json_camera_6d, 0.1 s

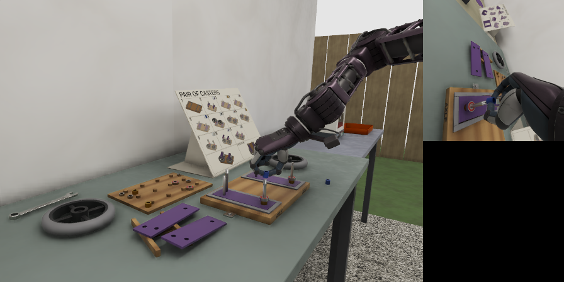R 120 79 674, -17 88 44, -97 -8 -21, 3, tips 15 27 91, 16 47 91, 5 38 55, -9 36 49, -18 34 44. Base. Camera 307, 1 -98 -21
{"arm": {"position": [0.120, 0.079, 0.674], "rotation": [0.151, 0.464, -0.873, -0.973, -0.085, -0.214], "gripper": 0.003, "thumb": [0.015, 0.027, 0.091], "index": [0.016, 0.047, 0.091], "middle": [0.005, 0.038, 0.055], "ring": [-0.009, 0.036, 0.049], "little": [-0.018, 0.034, 0.044]}, "base": [0.000, 0.000, 0.000]}

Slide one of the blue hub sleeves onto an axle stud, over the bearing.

{"arm": {"position": [0.119, 0.085, 0.675], "rotation": [0.151, 0.464, -0.873, -0.973, -0.086, -0.214], "gripper": 0.000, "thumb": [0.015, 0.031, 0.089], "index": [0.016, 0.043, 0.090], "middle": [0.005, 0.038, 0.055], "ring": [-0.009, 0.035, 0.049], "little": [-0.018, 0.034, 0.044]}, "base": [0.000, 0.000, 0.000]}
